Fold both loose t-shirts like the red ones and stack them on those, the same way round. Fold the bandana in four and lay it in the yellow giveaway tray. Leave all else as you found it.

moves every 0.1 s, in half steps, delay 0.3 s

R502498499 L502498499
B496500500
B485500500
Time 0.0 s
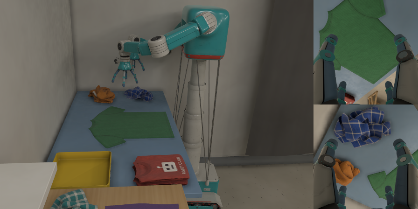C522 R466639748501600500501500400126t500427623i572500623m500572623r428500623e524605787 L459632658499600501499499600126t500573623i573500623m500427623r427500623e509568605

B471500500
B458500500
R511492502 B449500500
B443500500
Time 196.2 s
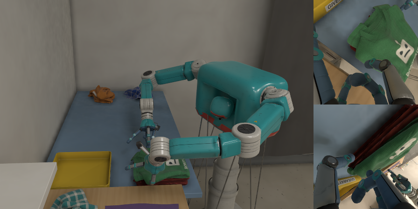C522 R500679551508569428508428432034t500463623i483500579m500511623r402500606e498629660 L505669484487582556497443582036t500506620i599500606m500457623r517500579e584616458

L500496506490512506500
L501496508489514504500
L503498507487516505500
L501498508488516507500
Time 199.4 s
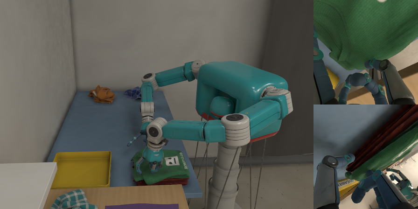C522 R501682547508566425507425434034t500463623i483500579m500511623r402500606e499633658 L504677494489599507598509520036t500506620i599500606m500457623r517500579e576609464

R502502495 L503512501498504501500
R502502495 L501512502498504501500
R503502497498500501500 L501512502501504502500
R503502497 L502512499501504502500
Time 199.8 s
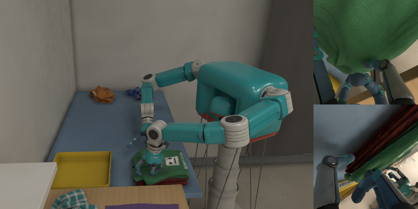C522 R501684546508565425507424435034t500463623i483500579m500511623r402500606e499634657 L504681494489599507598510514036t500506620i599500606m500457623r517500579e576611465

R503500497 L502512499
R501500497 L503512501
R501500497 L502514499
R500502496 L502516499
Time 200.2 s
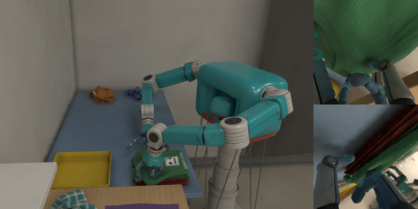C522 R501684545508565424507424436034t500463623i483500579m500510623r402500606e499635657 L504683494489599508599510512035t500505619i599500606m500457623r517500579e576613465

hold
Lt500503502
R500498500 L500510500499500498500
hold
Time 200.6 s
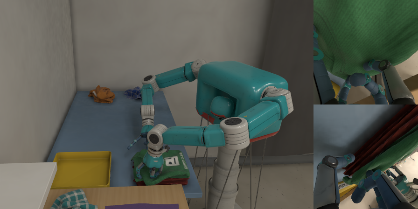C522 R501685545508565424507424436033t500463623i483500579m500510623r402500606e499636656 L505684494488599508599511512033t500503617i599500606m500457623r517500579e576614465

hold
L500510500
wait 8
L500506500
hold
L500506500
hold
hold
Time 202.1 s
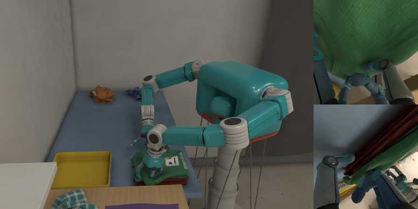C522 R501685545508565424507424436033t500463623i483500579m500510623r402500606e499636656 L504684494489599507599510512033t500503617i599500606m500457623r517500579e576614465

Lt500497501m500510501
Lm500506503
L502506499m500506503
Lt500500502m500508502
Lt500501502m500510501
Lm500512500
Lm500513499
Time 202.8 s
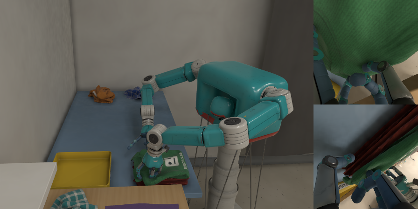C522 R501685545508565424507424436033t500463623i483500579m500510623r402500606e499636656 L504684494488599507599511512027t500500617i599500606m500459625r517500579e576614465

Lm500513499
Lm500513499
Lm500513499
Lm500514498
hold
Rt500509500m500492497 Lm500514498
Rt500509504
Rt500511503
Rt500514500
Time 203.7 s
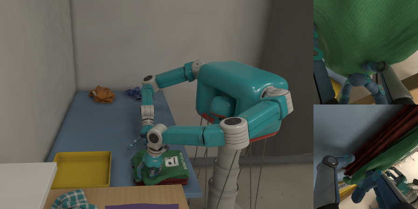C522 R501685545508565424507424436033t500464623i483500579m500510623r402500606e499636656 L504684494487599507599512512024t500500618i599500606m500462627r517500579e576614465

Rt500518496
Rt500519495
Rt500518494
hold
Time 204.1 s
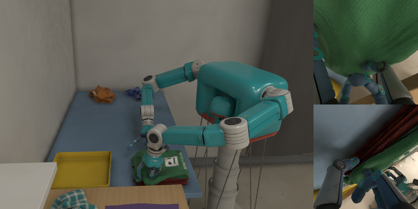C522 R501685545508565424507424436010t500479625i483500579m500503620r402500606e499636656 L504684494487599507599512512024t500500618i599500606m500463627r517500579e576614465

Rt500511494 Lm500514498
Rt500510494
hold
Rt500509494
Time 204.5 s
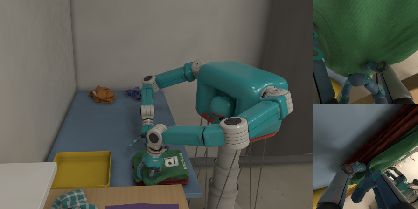C522 R501685545508565424507424436001t500492623i483500579m500507622r402500606e499636656 L504684494487599507599512512024t500500618i599500606m500463627r517500579e576614465

hold
hold
hold
hold
Rt500507495
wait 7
L507506502
L507502502
L507500502m500514498
L507498502m500514498
L504498500m500513498
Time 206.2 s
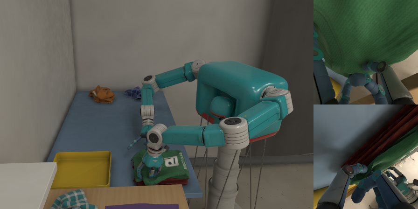C522 R501685545508565424507424436001t500495621i483500579m500509623r402500606e499636656 L504684494487599507599512512023t500500618i599500606m500464627r517500579e576613465

Lm500512497
L503498501m500512497
Lm500512497
Lm500511497
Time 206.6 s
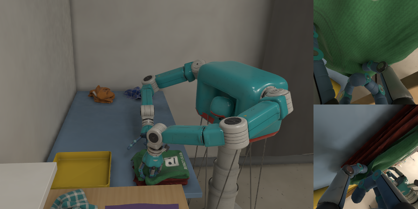C522 R501685545508565424507424436001t500495621i483500579m500509623r402500606e499636656 L504683494489599507599510512010t500500618i599500606m500477625r517500579e576613465

Lm500512496
Lm500509497
Lt500501500m500512495
Lm500513495
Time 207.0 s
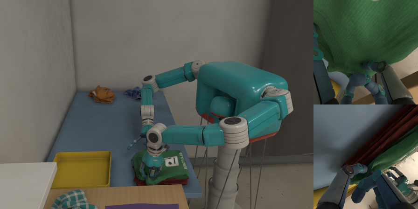C522 R501685545508565424507424436001t500495621i483500579m500509623r402500606e499636656 L504683494489599507599510512004t500502619i599500606m500485624r517500579e576613465

Lt500499500
Lm500513494
Lm500513494
hold
Lm500514493
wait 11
R504486500503500501500 L504492500
R506476500508500503500 L507486502
R508468499511502506500 L508478503
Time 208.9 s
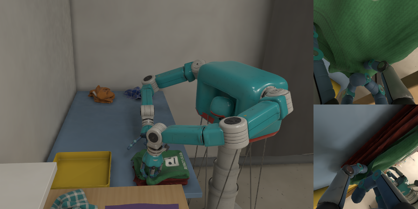C522 R501685545508565424507424436001t500495621i483500579m500509623r402500606e499636656 L504683494489599507599510512003t500504620i599500606m500487624r517500579e576613465

R511464500514502508500 L508472503
R513462499516502509500 L510468503t500497498
R513462499518502508500 L512468504501502502500
R514462499520502507500 L512466504
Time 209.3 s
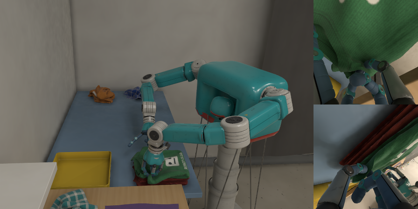C522 R503679545505571429509429430001t500495621i483500579m500509623r402500606e498632654 L505679494489599507599510512002t500506622i599500606m500490623r517500579e577611464

R515464501520502507500 L514466503499500503500
R515468501520504507500 L514466503497498503500e514474486
R515470501520502507500 L517466504498500505500e514474486
R513474499518502508500 L517470504498500505500e511478489
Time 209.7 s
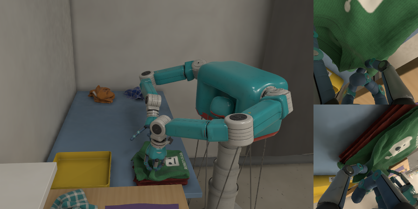C522 R505672545499580440512441420001t500495621i483500579m500509623r402500606e495625648 L508673495488599507599511511002t500507622i599500606m500492622r517500579e579607461

R510476498516502507500 L514474503496500506500
R511484500513502506500 L514480503495500504500
R509486501510502505500 L510482503497500503500
L507488502
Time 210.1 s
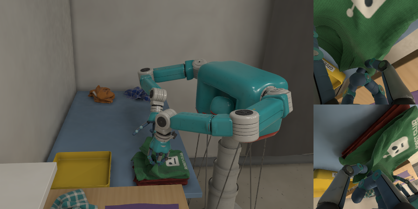C522 R507667545494587452513453413001t500495621i483500579m500509623r402500606e493619641 L511667496484599505598515511002t500507622i599500606m500492622r517500579e582602459

R503496501503500501500
hold
hold
hold
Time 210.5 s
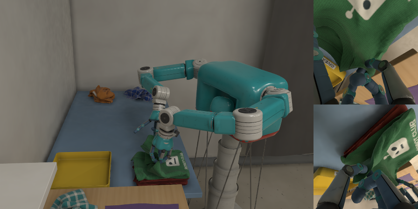C522 R508666545491589456513457411001t500495621i483500579m500509623r402500606e493617638 L512665496483598503598517511002t500507622i599500606m500492622r517500579e583600458

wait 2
R511488502504500500500 L511488502498500501500
R523478504508500503500 L522478502
R531470503511502506500 L529472504497498503500
R532468505514502508500 L531470503495498504500
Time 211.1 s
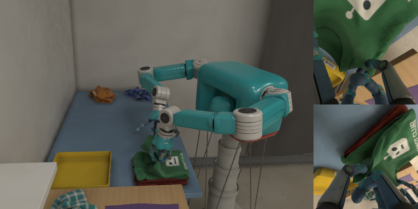C522 R509665545491590458513459410001t500495621i483500579m500509623r402500606e493616637 L513664496483598503598517511002t500507622i599500606m500492622r517500579e583600457

R532464505516502507500 L531464503495500504500
R532460505516502507500 L532460505495500504500
R531456503516504509500 L532456505496498506500
R527452502515504511500 L527452502498498505500
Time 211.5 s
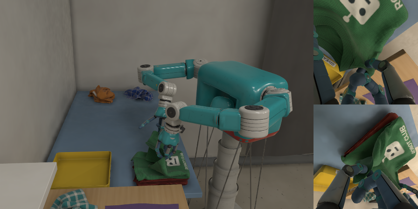C522 R514660546487593465514467407001t500495621i483500579m500509623r402500606e493612632 L518659496480598500597519511002t500507622i599500606m500492622r517500579e586597455

R520448501513502512500 L518448502498500507500
R511444500513502512500 L511444502497500508500
R503440501513504512500 L503440501497500510500
R498436501512504515500 L498436501498500511500
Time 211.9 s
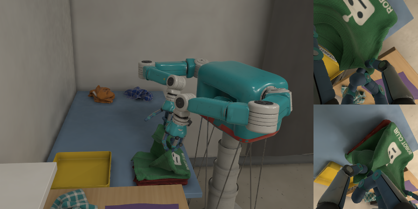C522 R520649546479595477514480403001t500495621i483500579m500509623r402500606e494601620 L524648497475597498596525511002t500506622i599500606m500492622r517500579e593590452

R493434498510502515500 L494432500499500513500
R489432498508502516500e516440485 L491432499499500515500
R487436499507502517500e520428490 L487434501498500516500
R485440499505502518500e522426496 L487440501498500518500
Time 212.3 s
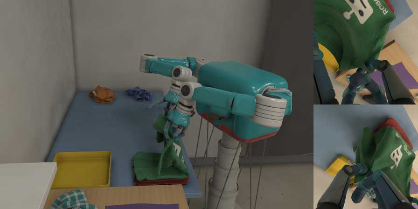C522 R519636546468594486513490401001t500495621i483500579m500509623r402500606e497591614 L524635497467594496594533511002t500506622i599500606m500492622r517500579e596584452

R482442498504502520500e523430499 L485442499497500520500
R480448497502502521500e523440499 L481448496497500520500
R477452496502502521500e520452501 L475450497497500520500
R473456498502502521500e517464500 L473454498497500520500
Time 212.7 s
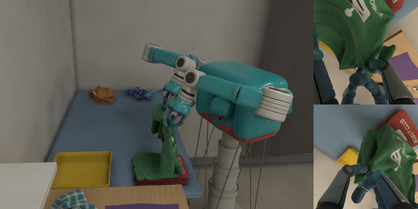C522 R515623546456589491512496401001t500495621i483500579m500509623r402500606e502575613 L520622496455589495589545510001t500506622i599500606m500492622r517500579e598579452

R471460498502500521500e517464504 L471462498497500520500
R473464498499500520500e519460505 L471464496497500520500
R473468498499500520500e517466504 L473466498497500520500
R475472497498502518500 L476470499498500518500
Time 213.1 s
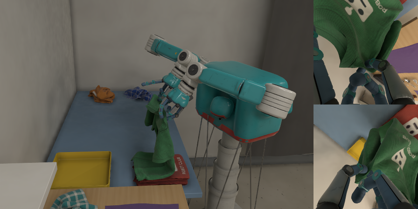C522 R509614545443582492512499401001t500495621i483500579m500509623r402500606e506566613 L514613496442581493581558509001t500506622i599500606m500492622r517500579e599577452

R478476498499502515500 L476476499498500516500
R480480499499500513500 L480482497499500513500
R489488500 L489488500
hold
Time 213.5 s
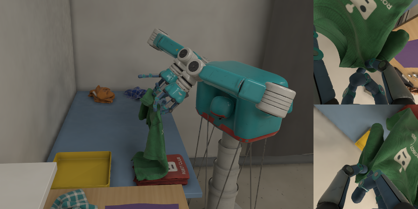C522 R503608545433573492511500401001t500495621i483500579m500509623r402500606e508561614 L508607495432573492572569508001t500506622i599500606m500492622r517500579e598576452

R503496501501500502500
hold
hold
R503498501
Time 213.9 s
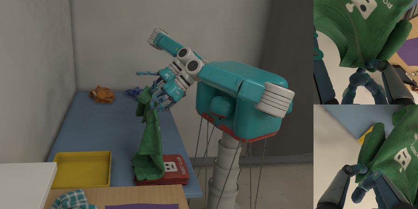C522 R501607545430571492511500401001t500495621i483500579m500509623r402500606e509560614 L506605495430571492570571508001t500506622i599500606m500492622r517500579e598576453

hold
R503500501
hold
hold
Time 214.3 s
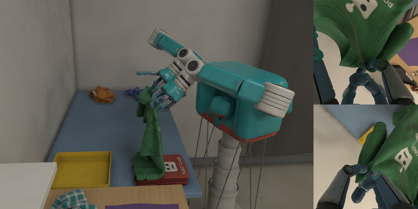C522 R501606545430571492511500401001t500495621i483500579m500509623r402500606e509560614 L506606495430571492570571508001t500506622i599500606m500492622r517500579e598576453

hold
hold
hold
R503494501 L503496501
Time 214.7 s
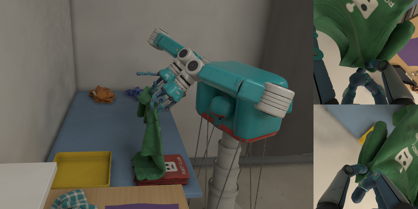C522 R501607545430571492511500401001t500495621i483500579m500509623r402500606e509560614 L506606495430571492570571508001t500506622i599500606m500492622r517500579e598576453

R503488501 L503490501
R503476501e491500499 L503476501e499488498
R503464501e486494497 L503462501e497478499
R503454501e489482498 L501454502e497470499
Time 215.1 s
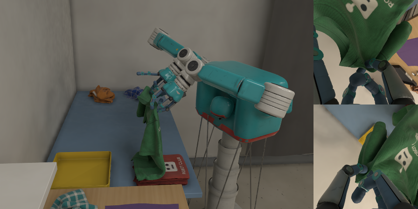C522 R502606544430571492511500401001t500495621i483500579m500509623r402500606e509560614 L506605495430571492570571508001t500506622i599500606m500492622r517500579e598576453

R503446501e493476498 L503448501e498468501
R502446499e496474500 L503446501e498466501
R501458502e496474500 L501458502e498468501
R501460502e496472500 L501460502e500468500
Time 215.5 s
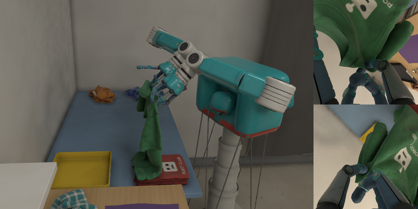C522 R502598545430571492511500401001t500495621i483500579m500509623r402500606e507558613 L506597495430571492570571508001t500506622i599500606m500492622r517500579e598572452

R503458501e497472499 L503458501e500466500
R503460501e497472499 L503458501e500468500
R503462501e496474500 L503462501e499470498
R503458501e495472498 L501458502e500466500
